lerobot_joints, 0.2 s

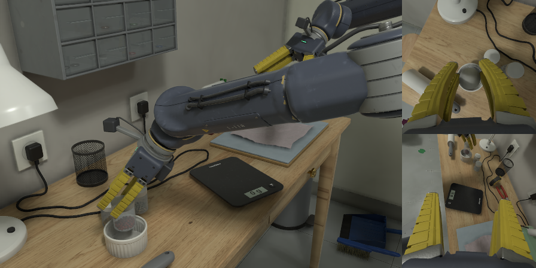R joints 48 63 -62 143 54 -71 -120, 502 -198 263, 67 42 -62, 61 -78 13, 110. L joints 79 11 -106 50 -130 46 38, 881 89 111, 61 -9 -79, -14 -99 0, 43. Camera 720 745 537, -2 -92 -40, -100 3 -1
{"right_j1.pos": 48.0, "right_j2.pos": 62.6, "right_j3.pos": -61.6, "right_j4.pos": 142.9, "right_j5.pos": 53.8, "right_j6.pos": -71.4, "right_j7.pos": -120.2, "right_grip.pos": 100, "left_j1.pos": 78.8, "left_j2.pos": 11.1, "left_j3.pos": -105.8, "left_j4.pos": 50.3, "left_j5.pos": -129.6, "left_j6.pos": 46.4, "left_j7.pos": 38.3, "left_grip.pos": 39}

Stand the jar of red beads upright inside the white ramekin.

{"right_j1.pos": 48.0, "right_j2.pos": 62.6, "right_j3.pos": -61.6, "right_j4.pos": 142.9, "right_j5.pos": 53.8, "right_j6.pos": -71.4, "right_j7.pos": -120.2, "right_grip.pos": 100, "left_j1.pos": 77.1, "left_j2.pos": 10.2, "left_j3.pos": -105.5, "left_j4.pos": 48.0, "left_j5.pos": -129.7, "left_j6.pos": 44.9, "left_j7.pos": 38.2, "left_grip.pos": 34}
